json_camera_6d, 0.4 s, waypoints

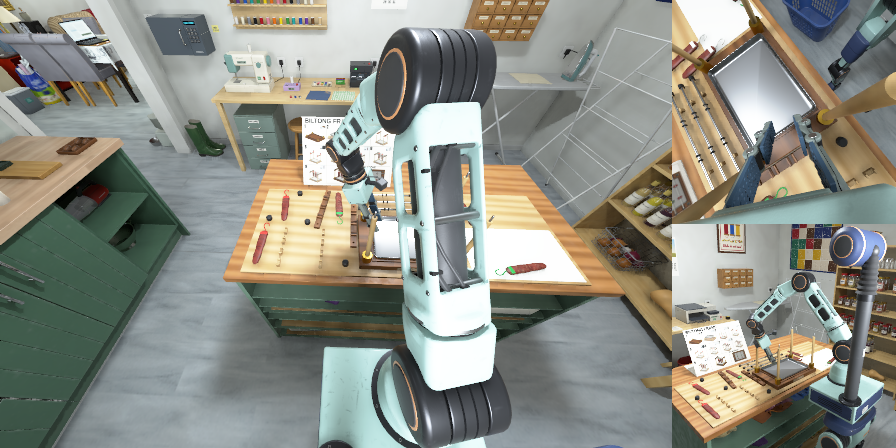R 132 -9 747, 41 67 61, -38 74 -56, 35. Base. Camera 716, 0 -65 -76
{"arm": {"position": [0.132, -0.009, 0.747], "rotation": [0.830, 0.002, -0.558, -0.377, 0.740, -0.558], "gripper": 0.035}, "base": [0.000, 0.000, 0.000]}

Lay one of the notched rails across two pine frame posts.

{"arm": {"position": [0.060, -0.037, 0.869], "rotation": [0.976, -0.106, -0.191, -0.043, 0.763, -0.645], "gripper": 0.035}, "base": [0.000, 0.000, 0.000]}
